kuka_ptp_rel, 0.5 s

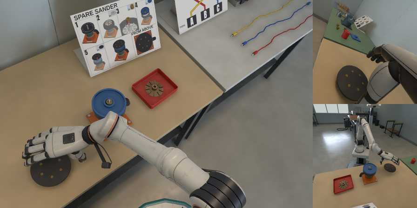R joints -31 10 114 60 53 -121, 448 446 94, 2 33 -95, 5 94 33, 136, tips 21 -27 168, 30 161 170, 6 161 170, -18 162 166, -39 157 139. Torso joints 364. Camera 96 302 1093, 45 -25 -86, -24 -96 15

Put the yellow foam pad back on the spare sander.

PTP_REL {A1 -0.74, A2 1.47, A3 -0.24, A4 0.83, A5 0.71, A6 -2.53}
